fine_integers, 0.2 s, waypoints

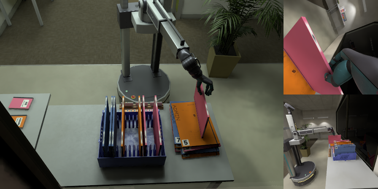R 911 117 312, 42 -5 -91, 11 99 -1, 19, tips 16 30 122, 21 64 123, 4 64 122, -13 66 119, -28 71 108. Base. Camera 1700 -514 1359, -62 18 -76, 24 97 3
91075,11656,31219,1436,27015,-453,1903,1594,3010,12224,2100,6410,12283,383,6417,12223,-1282,6550,11911,-2776,7095,10776,0,0,0

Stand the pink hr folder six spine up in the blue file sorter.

91376,11588,31289,1485,26952,-384,1952,1584,3019,12221,2152,6461,12307,382,6452,12220,-1281,6559,11908,-2776,6695,10776,-21,-15,-4
